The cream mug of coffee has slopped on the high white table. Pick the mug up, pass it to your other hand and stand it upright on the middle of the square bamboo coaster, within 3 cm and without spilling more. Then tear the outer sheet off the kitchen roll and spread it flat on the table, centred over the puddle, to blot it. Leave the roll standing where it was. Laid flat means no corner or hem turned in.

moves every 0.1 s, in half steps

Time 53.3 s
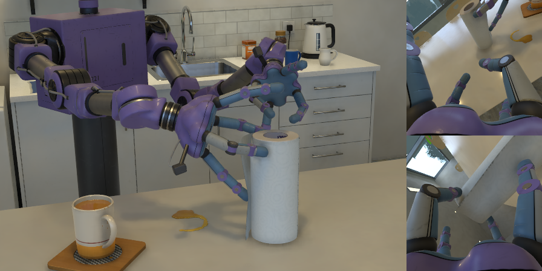C517 R528602562595527484517500599085t500449679i621500675m500553679r380500675 L547607634502541409405474486037t500529679i646500657m500472679r355500659

R492500503r504500502
R492500503501498504500i497500501
R492500501
R490500502501496504500i496500502r502500501
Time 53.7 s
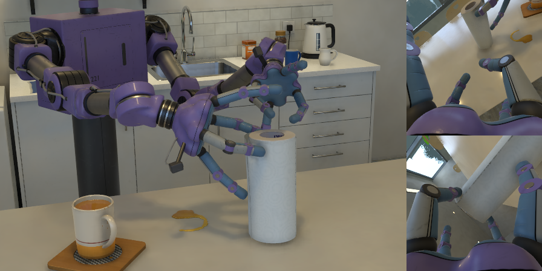C517 R526602563594530485515500599085t500449679i619500676m500553679r383500677 L548607634502541409405474486037t500529679i646500657m500472679r355500659

R490500502i496500501
Ri497500501
hold
hold
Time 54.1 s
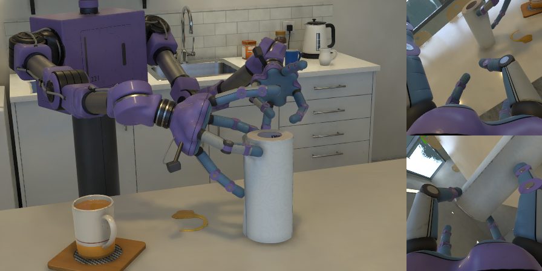C517 R525602563594530486514500599085t500449679i615500677m500553679r384500677 L548607634502541409405474486037t500529679i646500657m500472679r355500659

hold
hold
hold
hold
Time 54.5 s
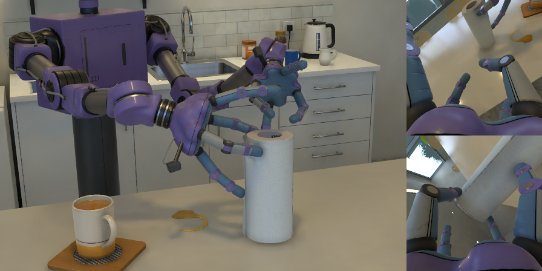C517 R525602563594530486514500599085t500449679i615500677m500553679r384500677 L547607634502541409405474486037t500529679i646500657m500472679r355500659

R502500502500502502500
R504500501500506502500
R507500503500512500500
R509502503500516500500
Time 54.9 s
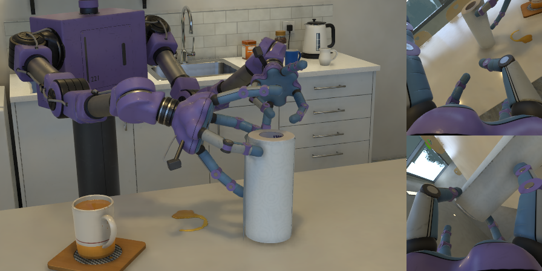C517 R526602563593531481520500598085t500449679i615500677m499553679r384500677 L547607634502541409405474486037t500529679i646500657m500472679r355500659

R513502504500520500500
R517500505500524498500
R519500505500526498500
R519500503498526498500
